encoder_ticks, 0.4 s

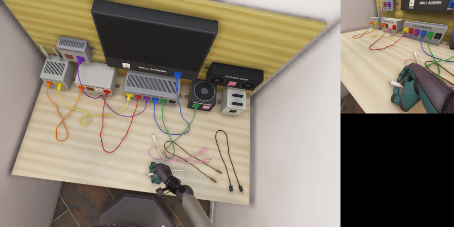R joints 87 70 53 123 -13 16 -46, 379 -45 -3, -15 52 -84, 96 28 0, 6, tips 18 32 106, 18 62 107, 7 43 74, -10 40 66, -22 39 59. Torso joints 620. Base. Camera 311 -27 1158, 33 -6 -94, 11 -99 11
3038,2850,2652,3448,1899,2233,1519,6,18,32,106,18,62,107,7,43,74,-10,40,66,-22,39,59,620,0,0,2048

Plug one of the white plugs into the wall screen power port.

3035,2852,2650,3447,1899,2232,1519,1,18,36,105,19,56,106,6,43,74,-10,40,66,-21,39,59,620,0,0,2048
